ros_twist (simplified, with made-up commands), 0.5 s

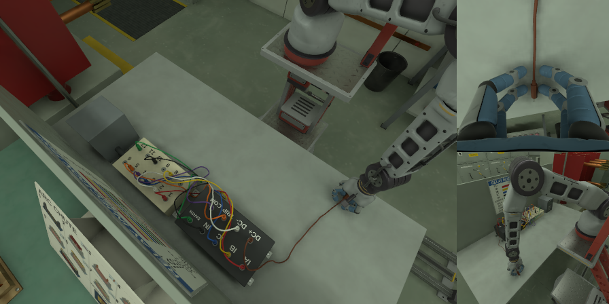R 419 407 13, 0 0 -100, -25 -97 0, 20, tips 18 -17 145, 18 18 145, -18 17 145, -18 -17 145. Base. Camera 862 221 830, -36 -28 -89, -64 77 1

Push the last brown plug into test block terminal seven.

twist: {linear: {x: 0.000, y: -0.001, z: 0.001}, angular: {x: 0.01, y: -0.01, z: 0.00}}
gripper: {position: 0.009}
thumb: {thumb_x: 0.000, thumb_y: -0.006, thumb_z: 0.003}
index: {index_x: 0.000, index_y: 0.008, index_z: 0.004}
middle: {middle_x: 0.000, middle_y: 0.008, middle_z: 0.004}
ring: {ring_x: 0.000, ring_y: -0.010, ring_z: 0.004}
cmd_vel: {linear: {x: 0.000, y: 0.000}, angular: {z: 0.000}}
